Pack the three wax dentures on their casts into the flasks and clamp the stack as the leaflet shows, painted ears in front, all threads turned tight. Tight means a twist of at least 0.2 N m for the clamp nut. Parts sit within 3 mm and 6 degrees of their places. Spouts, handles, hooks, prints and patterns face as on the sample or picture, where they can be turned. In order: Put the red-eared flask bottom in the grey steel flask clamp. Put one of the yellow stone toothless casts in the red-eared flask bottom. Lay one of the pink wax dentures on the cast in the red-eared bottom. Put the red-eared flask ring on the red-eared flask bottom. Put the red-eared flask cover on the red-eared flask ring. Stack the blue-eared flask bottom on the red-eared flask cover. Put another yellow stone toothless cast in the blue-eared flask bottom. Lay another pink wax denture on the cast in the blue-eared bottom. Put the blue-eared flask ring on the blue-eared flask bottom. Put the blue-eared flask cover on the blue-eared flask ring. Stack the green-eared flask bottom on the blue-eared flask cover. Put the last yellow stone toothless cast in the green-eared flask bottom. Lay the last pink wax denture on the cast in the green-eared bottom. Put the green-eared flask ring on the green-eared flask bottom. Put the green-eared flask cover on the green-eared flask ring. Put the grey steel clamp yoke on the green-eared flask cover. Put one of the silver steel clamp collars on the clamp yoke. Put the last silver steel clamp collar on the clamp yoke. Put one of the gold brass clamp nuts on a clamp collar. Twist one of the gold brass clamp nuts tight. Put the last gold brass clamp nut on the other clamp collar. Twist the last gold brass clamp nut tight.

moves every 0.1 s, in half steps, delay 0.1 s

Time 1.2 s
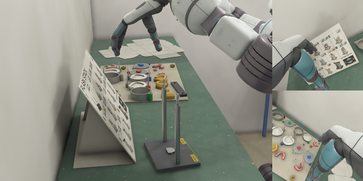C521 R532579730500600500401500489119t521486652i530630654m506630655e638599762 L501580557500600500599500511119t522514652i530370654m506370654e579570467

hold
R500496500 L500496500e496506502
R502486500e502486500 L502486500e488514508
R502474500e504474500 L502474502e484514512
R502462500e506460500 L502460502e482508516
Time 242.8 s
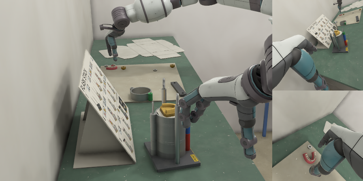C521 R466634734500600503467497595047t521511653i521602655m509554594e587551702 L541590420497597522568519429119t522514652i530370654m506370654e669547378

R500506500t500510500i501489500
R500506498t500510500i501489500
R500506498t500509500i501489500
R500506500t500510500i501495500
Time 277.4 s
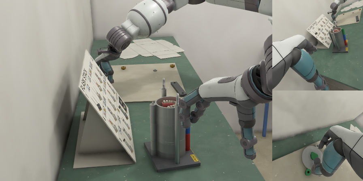C521 R460645654501600500443500582021t525529633i525587635m508554592e568546686 L541590420497597522568519429119t522514652i530370654m506370654e669547378

R500528500
R502514500
hold
R500500500
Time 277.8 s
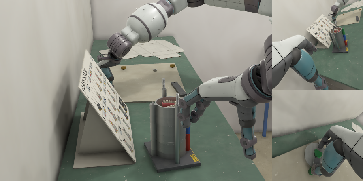C521 R460651654501600500443500582021t525529633i525587635m508554592e567549685 L541590420497597522568519429119t522514652i530370654m506370654e669547378

hold
Rt500502500i500498500
Rt499505500i500495500
Ri501495500
Rt500503500i501495500
Rt500502500i500495500
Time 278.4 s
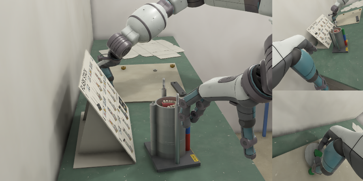C521 R460651654500600500443500582015t524534633i526582635m508554592e567549685 L541590420497597522568519429119t522514652i530370654m506370654e669547378

Ri500495500
Rt500502500i500495500
Rt500503500i501495500
Rt500503500i500500499
Rt500501498i500497498
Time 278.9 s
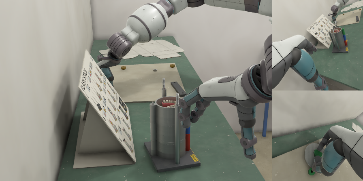C521 R460650654500600500443500582010t524536634i526577636m508554592e567549685 L541590420497597522568519429119t522514652i530370654m506370654e669547378

Rt501506497i501493497m500500497
Rt501510496i502488495m500500496
Rt501511495m500500496
R500496500t501513495i502487494m500500496
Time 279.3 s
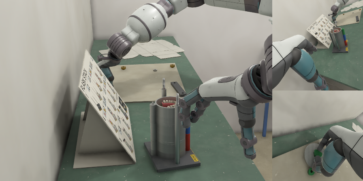C521 R460650654500600500443500582009t524536634i526576636m508554590e567549685 L541590420497597522568519429119t522514652i530370654m506370654e669547378

R500486500m500500496
R500468500m500500496
R500454500m500500496
R500456502
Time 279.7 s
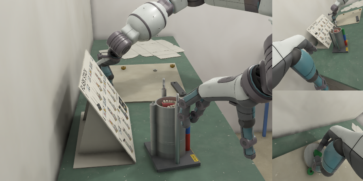C521 R460648654500600500443500582009t525536634i526576636m508555585e567548685 L541590420497597523568519429119t522514652i530370654m506370654e669547378

R500466500t500513494m501500496
R500482500
Re498490496
Rm500501499
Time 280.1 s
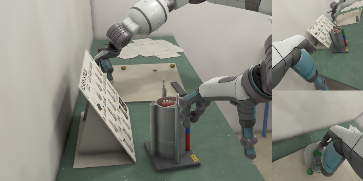C521 R460640654500600500443500582009t525536634i526576636m509555580e569546687 L541590420497597523568519429119t522514652i530370654m506370654e669547378

hold
R502498500
R500486500
R500470500
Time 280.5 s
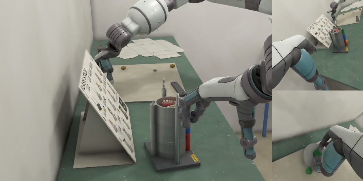C521 R460641654501600500443500582009t525536634i526576636m509556579e569544686 L541590420497597523568519429119t522514652i530370654m506370654e669547378

R501442494500498500500
R506418483500496500500e513464509
R516410462500492500500e515456505
R528416441500488500500
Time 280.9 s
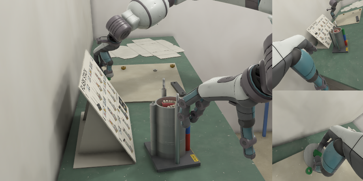C521 R460630653500600500442500581009t525536634i526576636m509556579e571540688 L541590420497597522568519429119t522514652i530370654m506370654e669547378

R533428422500484500500
R540448412500480498500e501474494
R541460404500476498500e499476492
R542462399500474498500e497478490
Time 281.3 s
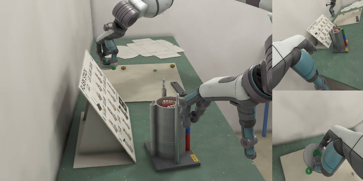C521 R467615638500600500433500574009t524536634i526576636m509556579e573533688 L542590420497597523568519429119t522514652i530370654m506370654e669547378

R542464399500474500500e495474486
R544468399500474498500e490478483
R544470399500474498500e488480481
R542468399498472498500e488478479
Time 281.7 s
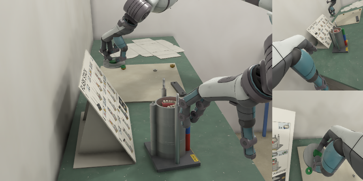C521 R476608616500600501420499560009t524536634i526576636m509556579e572528685 L541590420497597522568519429119t522514652i530370654m506370654e669547378

R542468399498472498500e486476475
R544468399498474498500e483476472
R542466399498474500500e483474470
R542466399500472500500e481474466
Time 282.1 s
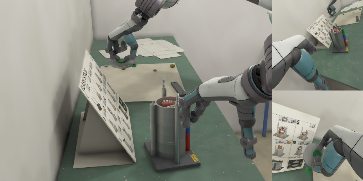C521 R485601595500600501410500543009t524536634i526576636m509556579e569523680 L541590420497597522568519429119t522514652i530370654m506370654e669547378

R543468401500472500500e480472462
R543468401498474498500e480474460
R543468401498474498500e478478456
R542468399500474500500e477474454
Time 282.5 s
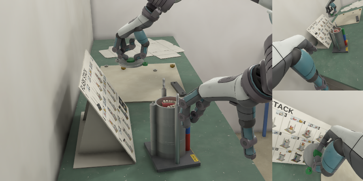C521 R494594574500600501403500525009t524536634i526576636m509556579e564518672 L541590420497597522568519429119t522514652i530370654m506370654e669547378

R542470399500472500500e477474450
R544472399498472498500e477480450
R544476399498474498500e477480446
R544480399498474500500e476480440
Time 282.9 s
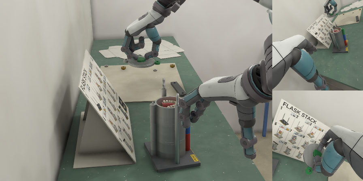C521 R503588552500600501400500505009t524536634i526576636m509556579e559512661 L541590420497597522568519429119t522514652i530370654m506370654e669547378

R544486397500476500500e473482434
R544486397500478500500e473486428
R544494397498482498500e474486422
R544500397498486498500
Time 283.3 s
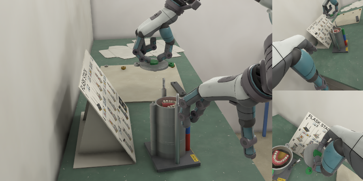C521 R513584531500600501401500487009t524536634i526576636m509556579e554508647 L541590420497597522568518429119t522514652i530370654m506370654e669547378

R541518406498490500500
R534540420e472512422
R519562450498498500500e476520444
R508574479
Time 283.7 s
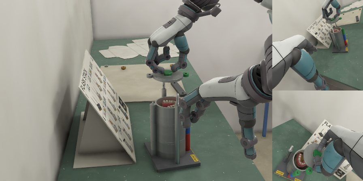C521 R521588511500600501402500480009t524536634i526576636m509556579e548508629 L542590420497597522568518429119t522514652i530370654m506370654e669547378

R504564496
R500542502
R500516502500500500500
hold
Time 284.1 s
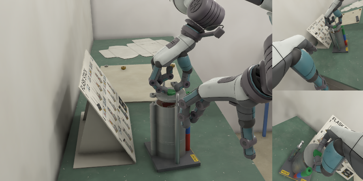C521 R522601508500600500402500479009t524536634i526576636m509556579e544514624 L541590420497597522568519429119t522514652i530370654m506370654e669547378

hold
R500500500
hold
hold
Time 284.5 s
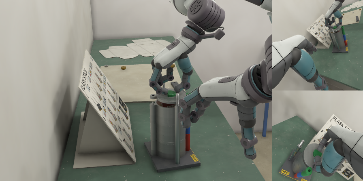C521 R522602507500600501402500479009t524536634i526576636m509556579e544515624 L542590420497597523568519429119t522514652i530370654m506370654e669547378

hold
R498500500
hold
hold
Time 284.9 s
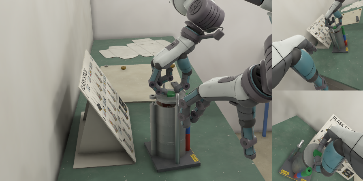C521 R522602508500600501402500479009t524536634i526576636m509556579e544515624 L541590420497597522568519429119t522514652i530370654m506370654e669547378

hold
R498502502494500497500
R498506504487498491500
R498512504
R498514502e499506508
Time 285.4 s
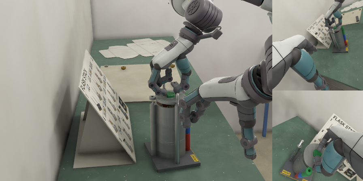C521 R522603508503600496402502479009t524536634i526576636m509556579e543518628 L542590420497597523568519429119t522514652i530370654m506370654e669547378

R500512500
R502514498
hold
hold
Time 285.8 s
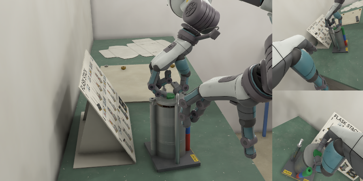C521 R522604508503600495402502478010t524536634i526576635m509556579e543518628 L542590420497597522568519429119t522514652i530370654m506370654e669547378

R500512502
hold
R500510502
R500504502
R500494502i502489496
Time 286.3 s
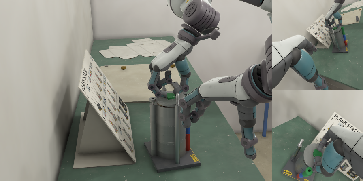C521 R522604508504600495402502478010t524536634i526575635m509556579e543519628 L542590420497597522568519429119t522514652i530370654m506370654e669547378

R500486502
R500480500
hold
hold
